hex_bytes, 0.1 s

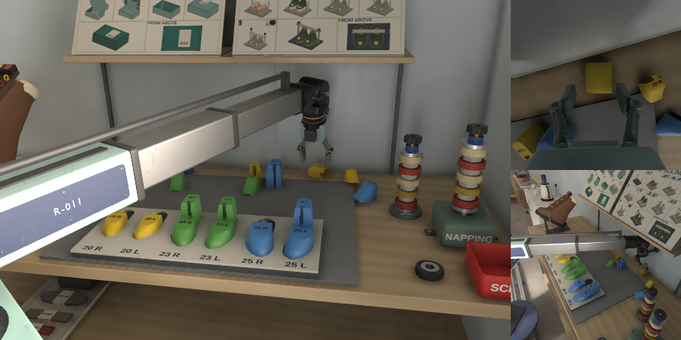R 170 473 1277, 9 97 24, 92 2 -40, 67. Base. Camera 532, -1 37 93, 100 2 0

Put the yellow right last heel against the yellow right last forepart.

7F68108618008008004E8800800800
